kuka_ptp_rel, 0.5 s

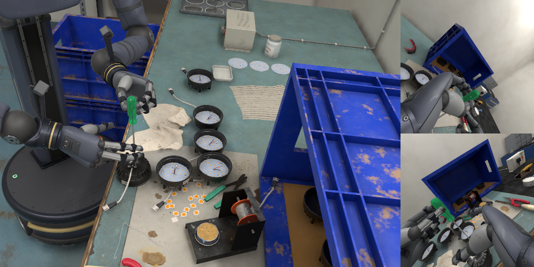R joints 79 42 -117 92 93 19 63, 585 -47 150, 1 93 -37, 100 1 4, 96, tips 15 -12 123, 23 105 124, 7 107 125, -10 40 66, -21 39 60. L joints 19 11 -48 105 -52 -50 155, 587 -18 232, 73 -68 0, -68 -73 -1, 14, tips 16 -33 124, 24 -62 125, 8 -62 125, -10 -43 55, -22 -42 51. Torso joints 700. Camera 1139 -360 743, -52 53 -67, 65 75 9

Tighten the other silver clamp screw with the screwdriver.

R: PTP_REL {A1 3.14, A2 -3.46, A3 -2.04, A4 -2.20, A5 2.62, A6 -10.56, A7 -8.23}
L: GRIP(0.2)
